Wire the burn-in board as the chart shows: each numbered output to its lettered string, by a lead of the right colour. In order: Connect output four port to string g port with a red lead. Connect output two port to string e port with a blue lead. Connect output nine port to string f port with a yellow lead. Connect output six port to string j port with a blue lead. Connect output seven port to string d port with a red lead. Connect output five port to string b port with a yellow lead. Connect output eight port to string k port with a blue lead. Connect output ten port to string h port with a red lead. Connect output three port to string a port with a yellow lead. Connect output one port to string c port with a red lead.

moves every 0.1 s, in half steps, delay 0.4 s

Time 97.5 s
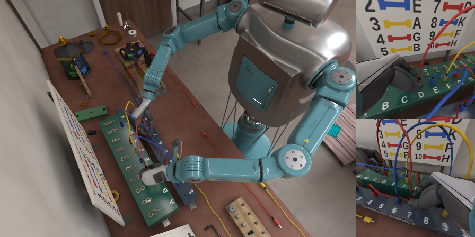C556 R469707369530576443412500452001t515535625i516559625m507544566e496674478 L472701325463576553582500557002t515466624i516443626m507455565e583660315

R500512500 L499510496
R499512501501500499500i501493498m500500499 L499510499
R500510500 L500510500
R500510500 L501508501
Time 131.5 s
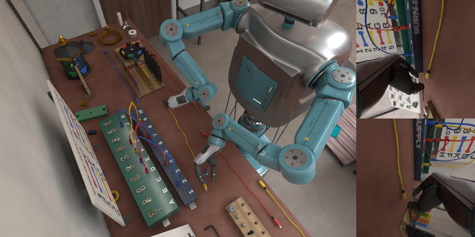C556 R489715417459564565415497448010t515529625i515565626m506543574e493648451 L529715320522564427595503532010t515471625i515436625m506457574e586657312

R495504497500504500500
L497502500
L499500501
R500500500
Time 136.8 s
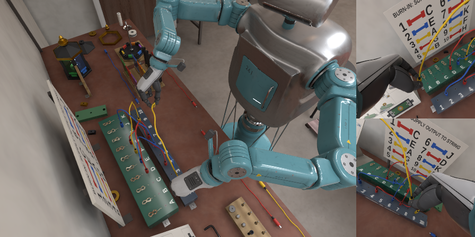C556 R477669376514596476412500452001t514535625i516558626m506545566e490632473 L503669300486596524586499552002t514465624i516442625m507455566e601642302

R506586444478500490500t502514495i503486495m500500498 L464568514519498512500t501494499
R507594451482502492500 L468576518513500512500
R508596458486502494500t502514496 L470578521511500509500
R509594462490500495500 L475578520508498506500e485538516
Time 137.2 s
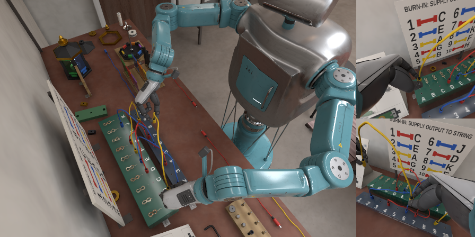C556 R478676362525586455412501452001t514535625i516557626m506545564e489641470 L494674298471586543583499556002t514465624i516442625m507455566e598648303

R509580471495500497500 L481568517507498505500e489530515
R505564482 L489558512503500503500
R503542492 L495538507
R501520499499500501500 L500518503
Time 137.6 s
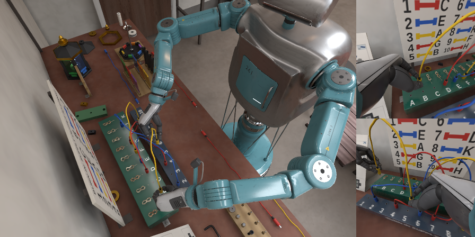C556 R480696352530578445412501453001t514535625i518556626m506545563e491655464 L487690303465578552583500556002t514465625i516442625m507455566e595658307

hold
hold
hold
hold
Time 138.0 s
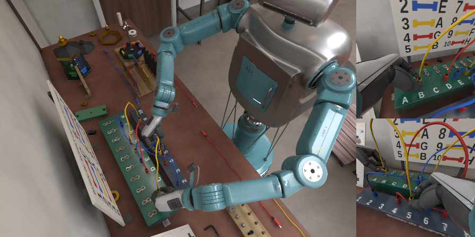C556 R481707348531577444412501452001t514535625i518556626m506545563e494663459 L484701305464577553583500556002t514465625i516442625m507455566e593664310

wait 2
R497504500504500496500t502516495i501485494 L500504500
R496506501510500494500t502517495i501484494 L499508499t501493498
R497508500t502515495i501486494e498484489 L499510499m500500499
R500510500t502511497i501490497e499494496 L500510500i500507498
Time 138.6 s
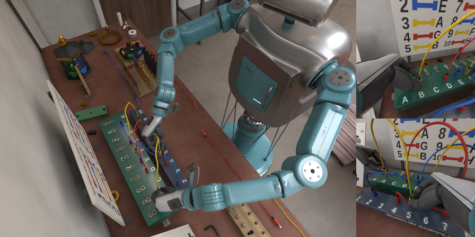C556 R481707348531577444412500452001t514535625i518556626m506545563e494664460 L485701305464577553583500556002t514465625i516442625m507455566e593664310

R500510500t502510497 L501510501
R500510503t502512497i502489497 L500510500
R500512503t502513496i502487495 L500510500
R500514500t502515496i503485495 L500510500t501492497i501508497m500500499
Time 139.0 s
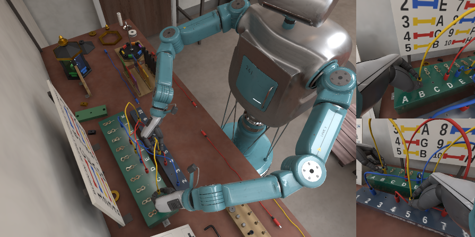C556 R480708348533578447412505452001t514535625i516556626m506545563e494662458 L484702304464577553582500557001t514465625i516442625m507455566e593665310

R500514500t502517495i503484494 L500512500t501490497i502510497
R500514500t502518494i503483494 Lt501489496i502511496m500500498
L500510500t501487496i502512496
Lt501486495i502513495
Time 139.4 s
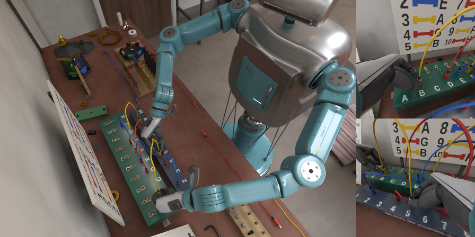C556 R480709348533578447412504452001t515535625i516557626m506545563e494662458 L485703305463577553583500557001t515465625i516442625m507455565e593666310

Rt501518494i501482493 Lt501485495i502514495
hold
hold
R501512501
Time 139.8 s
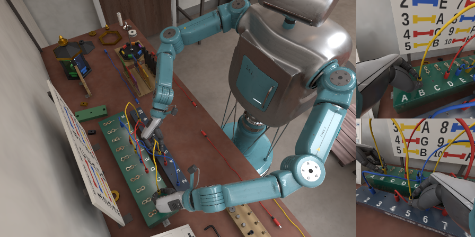C556 R480710348533578447412504452001t516535625i518556627m506545563e494662458 L485704305463577553582501557001t515464624i516442625m507455563e593666310

hold
hold
R503518503 L500514500
R502522506t502525490i504476489 L501520499t501479492i503520491
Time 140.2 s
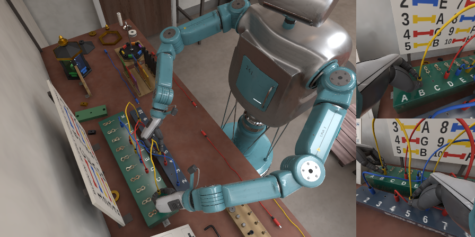C556 R480710348533578447412504452001t515535625i516556626m507545563e494662458 L484704305463577553582501557000t515464624i516442625m507455563e593666310

R502526506t502527489i505473488 L501526499t501476491i504523490
R503530503t503528488i505473487 L500528497t501476490
R503534503 L500530500
R503536503 L500532500
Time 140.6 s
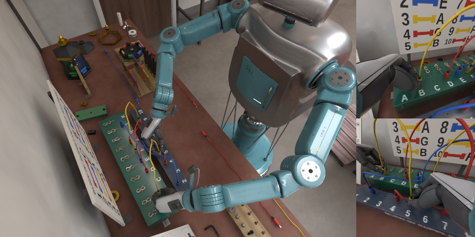C556 R480710348532578447412504452001t516535625i516556626m507545563e494663458 L484704305463577553582501557000t515464624i516442625m507455563e592666310

L499528501
R501528504
hold
hold
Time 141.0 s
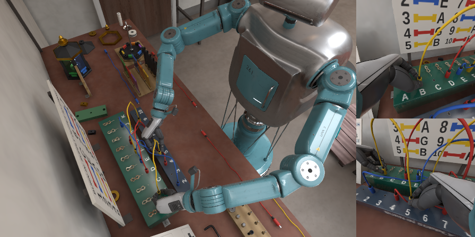C556 R481711349532578446412503452000t516536625i516556626m507545562e494664458 L485705304463576553582501557000t515464624i517443625m507455563e592667311

hold
R501518504t502527489i505473488 L500516500t500483494i502517493
R501508504t501518493i503482492m500500502 L500508500t500495499i501505499
R501500504t500503498i501497498m500499507 L500504497t500501500i500499500
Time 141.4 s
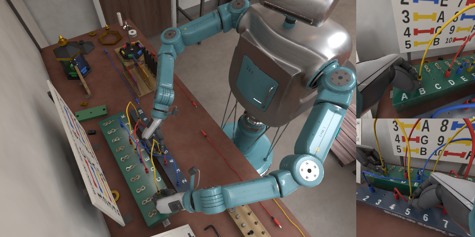C556 R481711349532578446412503452000t516536625i516556626m507545562e494664458 L485706304462576553582501557000t516463624i517443625m507455563e592667311

R498496507t499494499i499507499m500497508 L503498495t500501500
R494492514499500501500t500493500i500508499m499499510 L506490489t500501500i500498500
R492490521496500504500t500493500i499508499m499500508 L509480484t500502500i500498500
R501480534495500510500t500496500i499506500m499502506 L519464473496500504500t500504500i500496500m500500502
R513468545496500517500t500499500i499504500m500501504 L528448465492500509500i499496500m500502504
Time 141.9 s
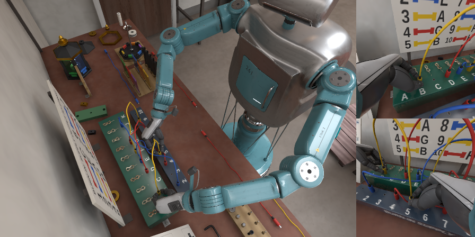C556 R481711349532579447412504453001t515535625i516557626m507544564e494663458 L485706304464577553583500556002t516465625i517442626m507455563e592667311

R538458549504502526500i500500501e492488548 L535444464485500516500t500503500m500501507
R560454546511502530500t500501500i500498500e493480531 L537448470482500522500i499498500m500500504
R561452545517502528500m500500498e492470512 L536458474482500522500t499501500m500500502
R551452548524504524500i500498500e491460502 L531464475482500519500m499500502
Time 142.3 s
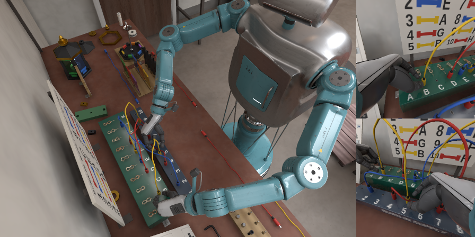C556 R480708353529579446412500452011t515528624i515566625m506544575e493663464 L487702301463577552583502556005t516467624i517439625m507455563e595665309

R530452561529506520500e490450506 L527460479482500516500
R514452573530504519500e492446518 L528458483481498514500m500500502e545484484
R495458579530502513500e494448532 L529458488479496513500m500500502e543480485
R481464584529502509500e497452545 L527456492480496510500m500500502
